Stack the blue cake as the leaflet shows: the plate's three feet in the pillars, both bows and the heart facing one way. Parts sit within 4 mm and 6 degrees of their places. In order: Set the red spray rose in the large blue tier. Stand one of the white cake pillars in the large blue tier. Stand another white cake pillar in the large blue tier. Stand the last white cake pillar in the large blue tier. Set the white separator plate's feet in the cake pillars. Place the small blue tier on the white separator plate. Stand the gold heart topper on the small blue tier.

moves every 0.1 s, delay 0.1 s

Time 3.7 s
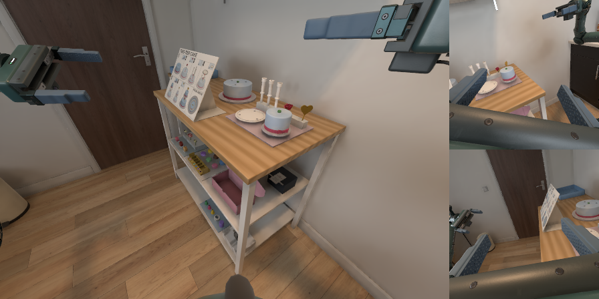C536 R537503325435508576576504565110e623552268 L434521342598507518513541410110e389573283

hold
R500498500 L500498500
R500493500e500493500 L500493500e500493500
R500487500e500486499 L500486500e500486500
R500480500e500481500 L500480500e500480500
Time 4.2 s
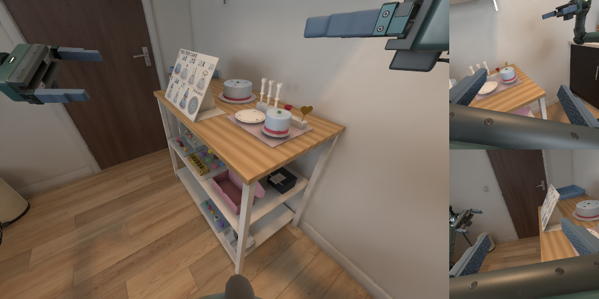C536 R537502325435508576576504565110e622553269 L434521342598507518513541410110e389574283

R500476500e499477502 L500476500e500477501
R500474500e499476502 L500474500e500476501
R500476500e500476501 L500476500e500477501
R500478500e500478501 L500479500e500479500
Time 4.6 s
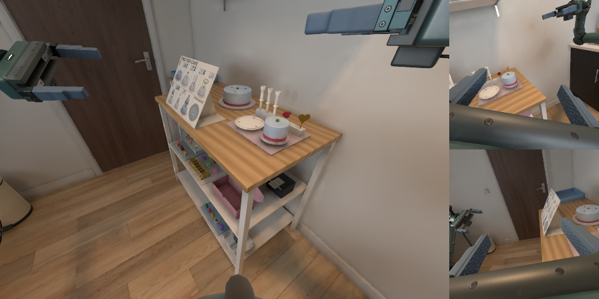C536 R537501325435508576576504565110e622553269 L434520342598507518513541410110e389574284

R500479500e500480500 L500480500e500479500
R500479500e500479500 L500479500e500479499
R500478500e500478500 L500478500e500478500
R500479500e500479499 L500479500e500479500
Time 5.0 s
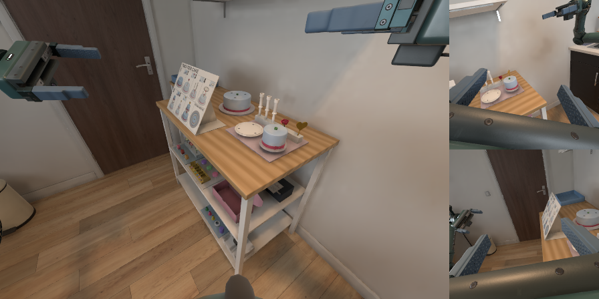C536 R537501325435508576576504565110e622552270 L434520342598507518513541410110e389573284

R500479500e500479499 L500479500e500479500
R500479500e500479500 L500479500e500479500
R500479500e500479500 L500479500e500479500
R500481500e501480499 L500481500e500480499
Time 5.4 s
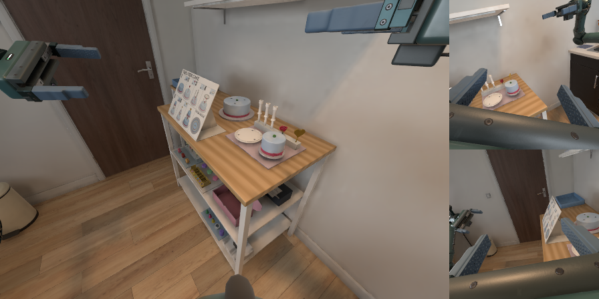C536 R537501325435508576576504565110e622551270 L434520342598507518513541410110e389572284

R500484500e502482496 L500484500e500482498
R500490500e502488496 L500490500e500488498
L500496500
hold
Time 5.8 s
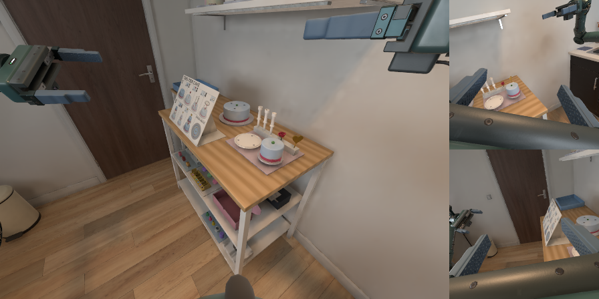C536 R537503325435508576576504565110e623552268 L434522342598507518513541410110e389573283

hold
hold
hold
L501500500
L503500502499500500500
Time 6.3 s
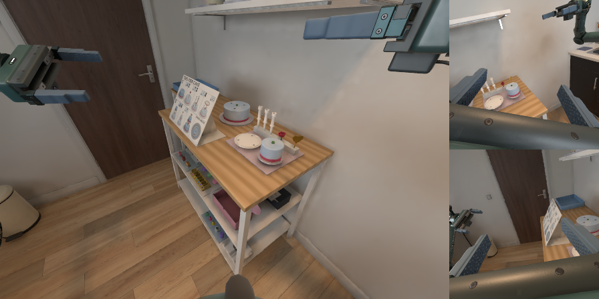C536 R537503325435508576576504565110e623552268 L434521342598507518513541410110e389573283

L508501505497500500500
L513502507495500501500
L517503509494500502500
L521504512492500502500e503494507
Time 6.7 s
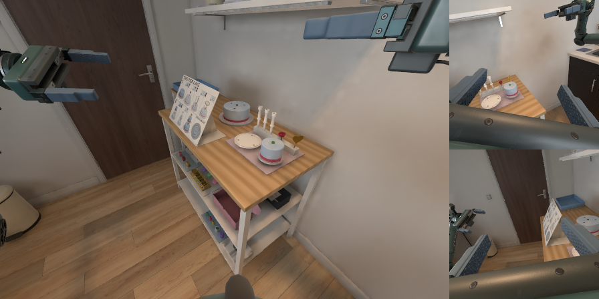C536 R537503325435508576576504565110e623552268 L440522345598509517513536407110e390572285

L526505514491499502500e503493507
L531507515490499503500e505492509
L535508515489499504500e507492511
L538511516488498504500e507490512
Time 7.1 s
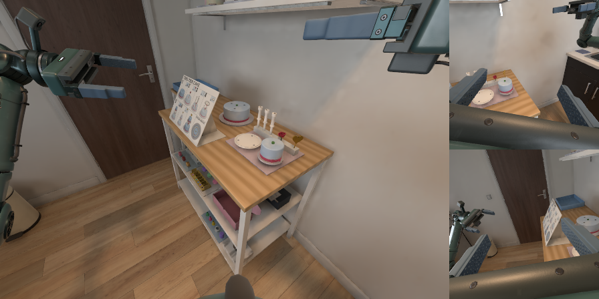C536 R537503325435508576576504565110e623552268 L451525351598515516512524404110e392570288

L541513516487497505500e507489512
L543515515487497506500e508487513
L544518514487496507500e509486513
L544520513488495508500e509484513
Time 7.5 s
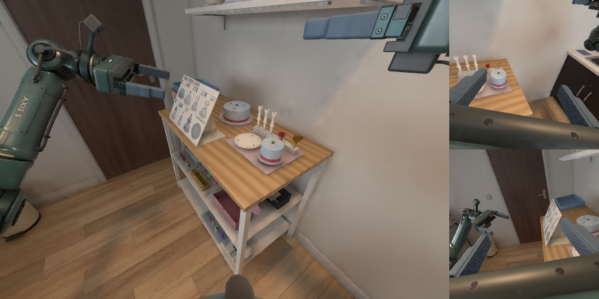C536 R537503325435508576576504565110e623552268 L469531357595527516514506401110e395565294

L543523512489494508500e508483512
L542526511489493509500e509482512
L539528510490492510500e510481512
L535530509491492510500e509481510
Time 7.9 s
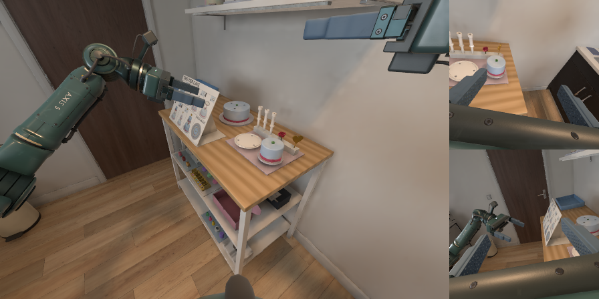C536 R537503325435508576576504565110e623552268 L488541362589542518523492403110e399558299

L530532508493491510500e508479509
L525532508494491510500e507479507
L520532508495491509500e508480507
L515531509496490509500e508481506
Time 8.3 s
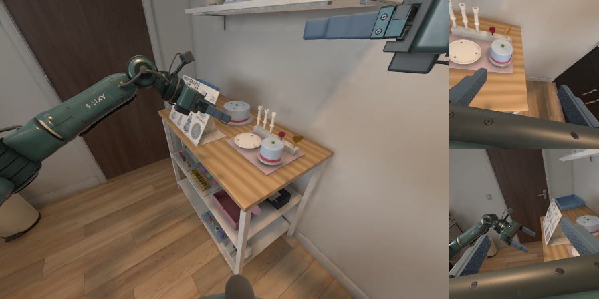C536 R537503325435508576576504565110e623552268 L500555365579557524537487408110e403549303

L510530509498490509500e507481505
L505528509499491508500e507480503
L501527509499492508500e505481502
L497524509500492507500e504482501
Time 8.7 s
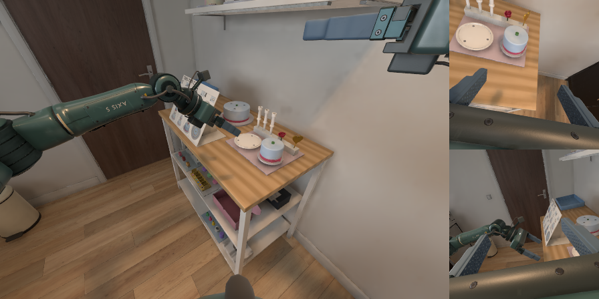C536 R537503325435508576576504565110e623552268 L504568369567567532551490415110e407541306

L495521509501492506500e506484502
L493518508501493506500e505485501
L492515507501494505500e503487500
L492513507501495504500e503489500
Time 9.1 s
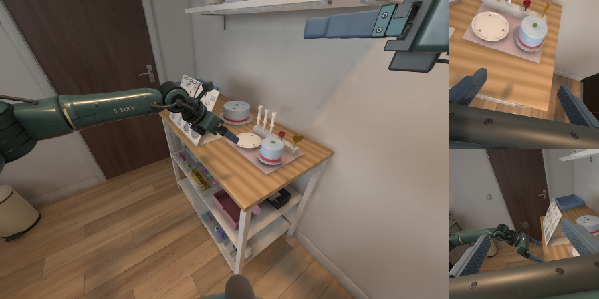C536 R537502325435508576576504565110e623552268 L501577373556572540561496421110e409534306

L493510506501496503500e503490500
L494507505501497502500e502493500
L496505503501498502500e501497500
L497503501e501497500
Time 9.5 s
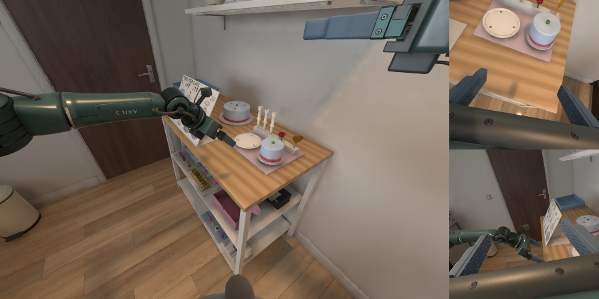C536 R537503325435508576576504565110e623552268 L498581375551574544566500425110e410530306

hold
hold
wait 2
B501502498
B502505495
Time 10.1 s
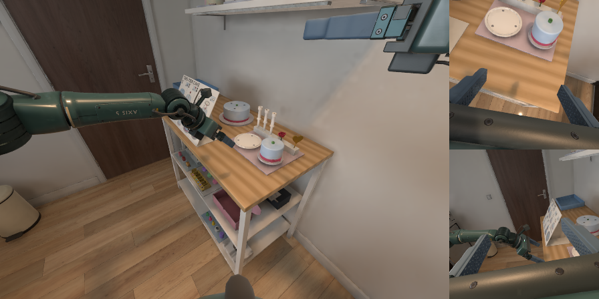C536 R537503325435508576576504565110e623552268 L498581375550574544566500425110e410529306

B502507492
B503509490
B504512488
B504514485
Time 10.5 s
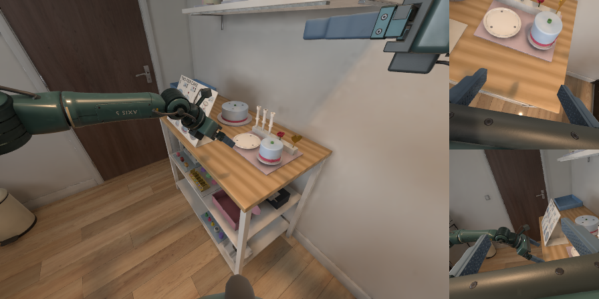C536 R537503325435508576576504565110e623552268 L498581375550574544566500425110e410529306

B505516483
B506518481
B507520478
B507522476
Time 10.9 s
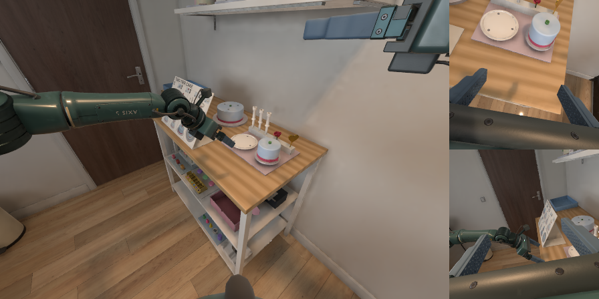C536 R537503325435507576576504565110e623552269 L498581375550574544566500425110e410529306

R500500500 B508524474
B509525473
B510527471
B510529469
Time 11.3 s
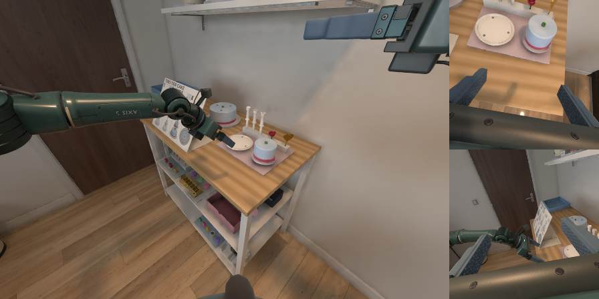C536 R537503325435508576576504565110e622552268 L498581375550574544566500425110e410529308

B511531467
B511532465
B512533464
B512534462
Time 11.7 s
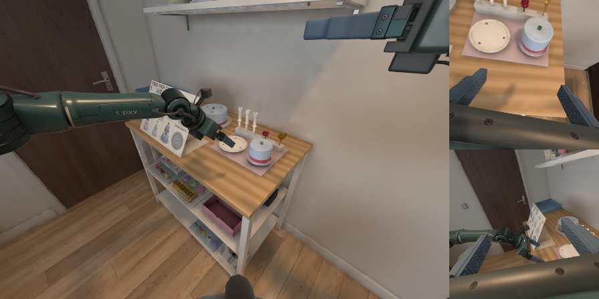C536 R537503325435508576576504565110e622552267 L498581375550574544566500425110e409529308

B513536461
B513537460
B513538460
B514538459
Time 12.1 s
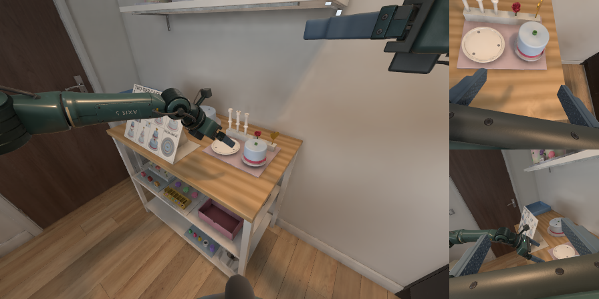C536 R537503325435508576576504565110e621552267 L498581375550574544566500425110e409529308

B514539458
B514539457
B514540456
B515540456
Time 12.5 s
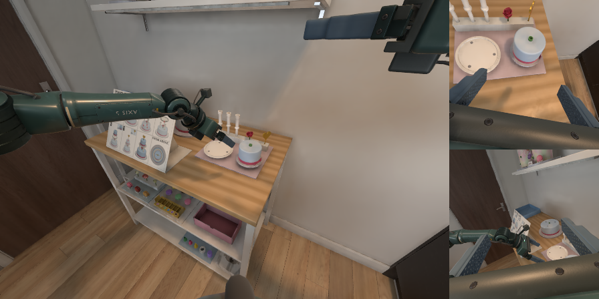C536 R537503325435508576576504565110e621552267 L498581375550574544566500425110e409529309

B515540456
B515540457
B514540457
B514540457
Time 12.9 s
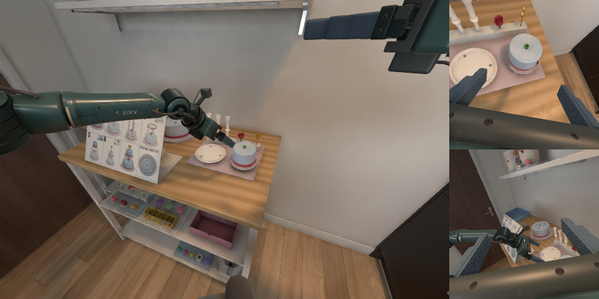C536 R537503325435508576576504565110e621552267 L498581375550574544566500425110e409529309

B514540457
B514539457
B514538458
B514537459
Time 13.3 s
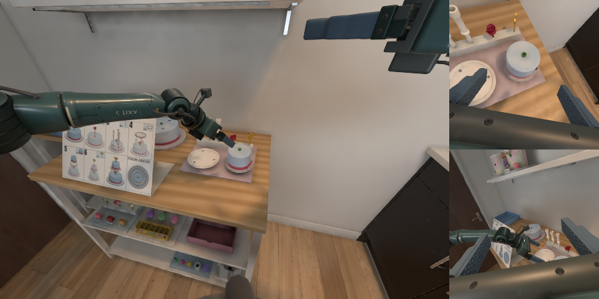C536 R537503325435508576576504565110e622552267 L498581375550574544566500425110e410529309

B513537460
B512536461
B512535463
B512533464
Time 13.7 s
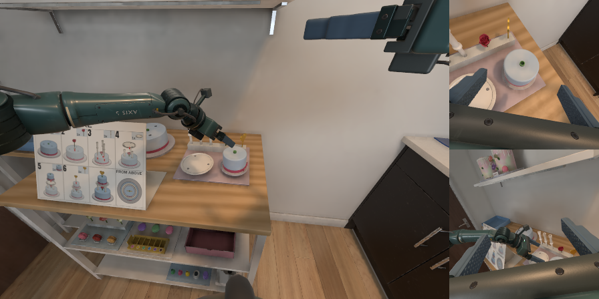C536 R537503325435508576576504565110e623552268 L498581375550574544566500425110e410529306

B512532465
B511531467
B510529469
B509527470
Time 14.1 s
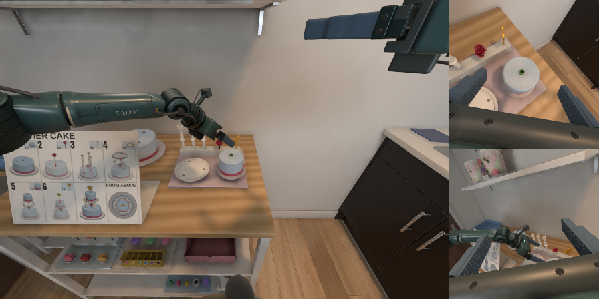C536 R537503325435508576576504565110e623552268 L498581375550574544566500425110e410529306

B509526472
B508524474
B507522476
B507520478
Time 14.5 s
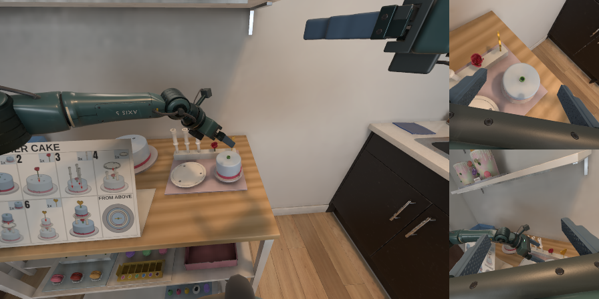C536 R537503325435508576576504565110e623552268 L498581375550574544566500425110e410529306

B506518481
B505516483
B505514485
B504512487
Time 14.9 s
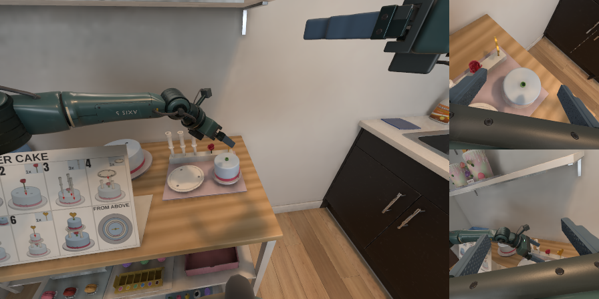C536 R537503325435508576576504565110e623552268 L498581375550574544566500425110e410529306

B503510490
B502507492
B502505495
B501502497
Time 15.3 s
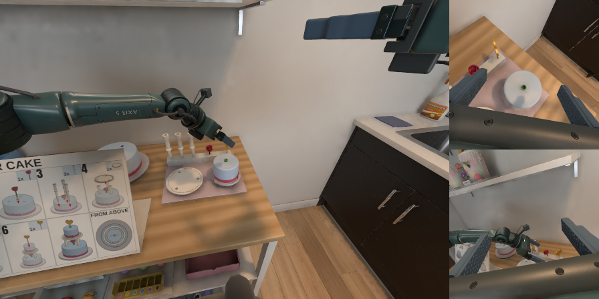C536 R537503325435508576576504565110e623552268 L498581375550574544566500425110e410529307

hold
hold
hold
hold
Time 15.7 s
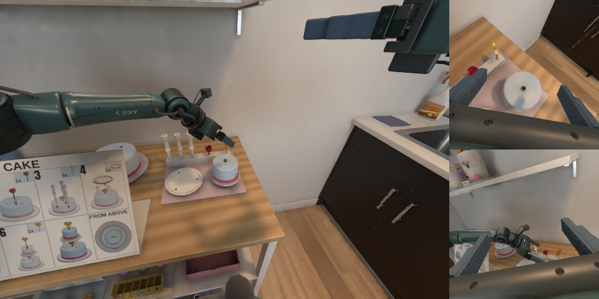C536 R537503325435508576576504565110e623552268 L498581375550574544566500425110e410529306

hold
hold
L497505506500495500460
L493511512499489500460
L492512513499484500460
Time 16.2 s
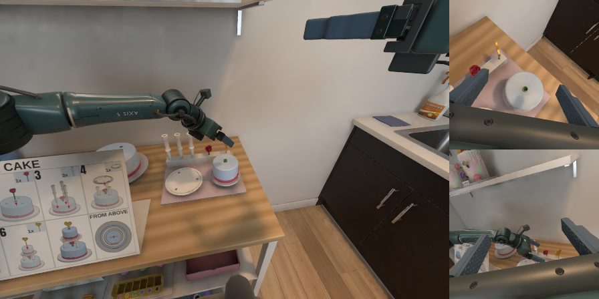C536 R537503325435508576576504565110e623552268 L496584378547575548571500430096e411529307

L492510512499482500460
L492509511499481501461
L490510512498481501500
L491510511498481500500
